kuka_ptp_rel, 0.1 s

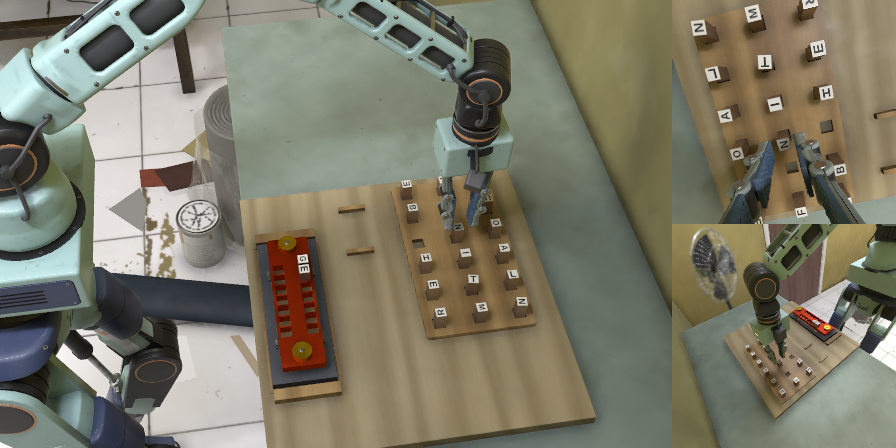R joints -17 55 -27 75 27 56 73, 632 16 91, -1 0 -100, -100 -4 1, 26. Torso joints 409. Base. Camera 324 -823 1162, 9 62 -78, 99 -15 0

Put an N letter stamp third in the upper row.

PTP_REL {A1 -0.10, A2 -0.08, A3 -0.04, A4 0.17, A5 -0.03, A6 -0.19, A7 0.02}
